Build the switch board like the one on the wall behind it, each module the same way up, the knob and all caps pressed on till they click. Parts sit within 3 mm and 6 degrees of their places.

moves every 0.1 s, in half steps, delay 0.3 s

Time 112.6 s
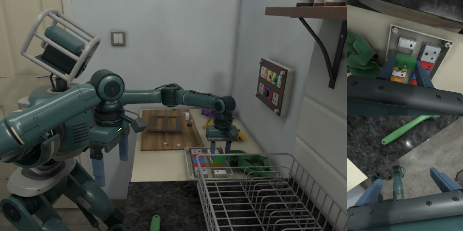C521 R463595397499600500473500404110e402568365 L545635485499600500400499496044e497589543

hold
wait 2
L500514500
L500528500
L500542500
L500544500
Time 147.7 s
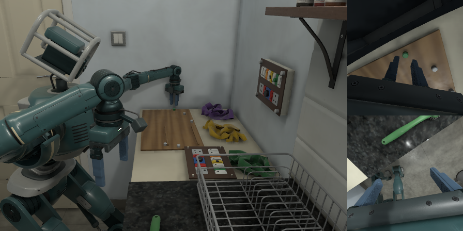C521 R463595397499600500473500404110e402568365 L502642666500600500582500443028e442594621

L501536503
L502530501
L500520500500500500472
L500508500
L500504500
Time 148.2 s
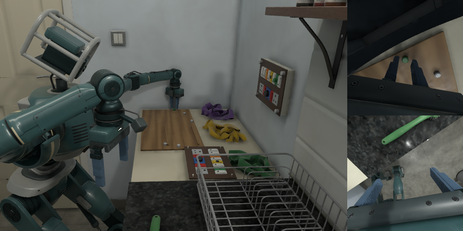C521 R463595397499600500473500404110e402568365 L502648666500600500582500443028e442594621

hold
hold
L500490500
L501474498
L502448490500504500500
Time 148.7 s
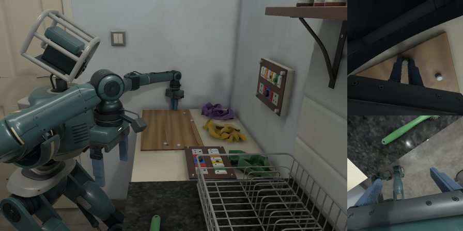C521 R463595397499600500473500404110e402568365 L502650666500600500582500443015e442594621

L508430473500510500500
L517434438500524500500
L526448403500538500500
L531468377500550500500
L533484367497554501500
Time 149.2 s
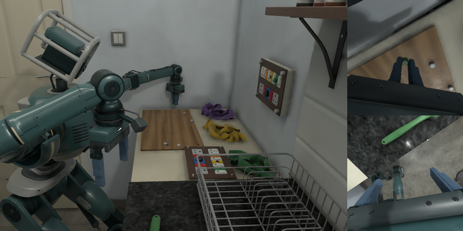C521 R463595397499600500473500404110e402568365 L503638662500600500579500438015e441593621

L535496361497554501500
L535502360497554501500
L535502360497556501500
L535502360497556501500
L535502360497554501500
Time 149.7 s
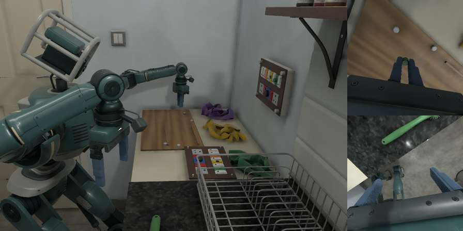C521 R463595397499600500473500404110e402568365 L511632630500600501544501410015e437593622

L535502361498554499500
L534502363498554499500
Re500500500 L535502361500554500500e575502464
L535502361499554502500
L534498363498554499500
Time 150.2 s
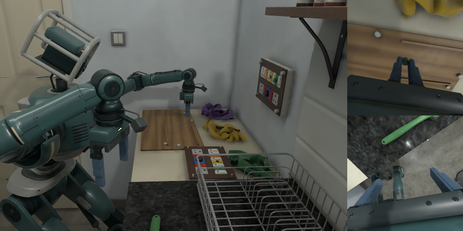C521 R464595397499600500473500404110e402568365 L520632593500600500496500400015e448594619

L532502363497554501500
L534502363500554500500
L535502361500554500500
L534500363498554499500e575494413
L534500363498554499500
